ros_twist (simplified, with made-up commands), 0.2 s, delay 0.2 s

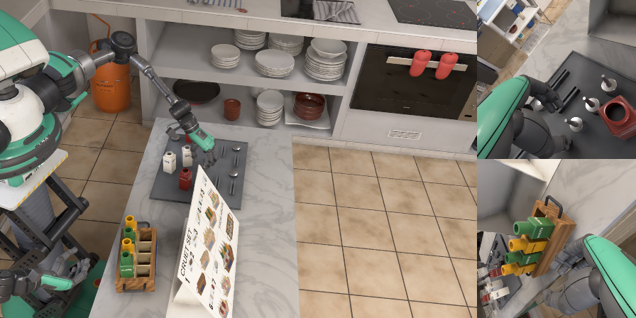R 322 -194 139, -2 100 -7, 68 -4 -74, 30, tips 15 24 125, 21 70 125, 4 69 125, -12 70 122, -28 72 109. L 469 376 93, 0 1 -100, -100 9 0, 38, tips 14 -20 124, 24 -73 126, 6 -74 125, -10 -41 66, -22 -39 60. Base. Camera 917 -818 1232, -19 73 -66, 94 32 9

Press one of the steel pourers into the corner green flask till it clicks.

right_twist: {linear: {x: 0.000, y: 0.000, z: 0.000}, angular: {x: 0.00, y: 0.00, z: 0.00}}
right_gripper: {position: 0.030}
right_thumb: {thumb_x: 0.000, thumb_y: 0.000, thumb_z: 0.000}
right_index: {index_x: 0.000, index_y: 0.000, index_z: 0.000}
right_middle: {middle_x: 0.000, middle_y: 0.000, middle_z: 0.000}
right_ring: {ring_x: 0.000, ring_y: 0.000, ring_z: 0.000}
right_little: {little_x: 0.000, little_y: 0.000, little_z: 0.000}
left_twist: {linear: {x: -0.002, y: 0.002, z: -0.113}, angular: {x: 0.00, y: 0.00, z: 0.00}}
left_gripper: {position: 0.038}
left_thumb: {thumb_x: 0.000, thumb_y: 0.000, thumb_z: 0.000}
left_index: {index_x: 0.000, index_y: 0.000, index_z: 0.000}
left_middle: {middle_x: 0.000, middle_y: 0.000, middle_z: 0.000}
left_ring: {ring_x: 0.000, ring_y: 0.000, ring_z: 0.000}
left_little: {little_x: 0.000, little_y: 0.000, little_z: 0.000}
cmd_vel: {linear: {x: 0.000, y: 0.000}, angular: {z: 0.00}}
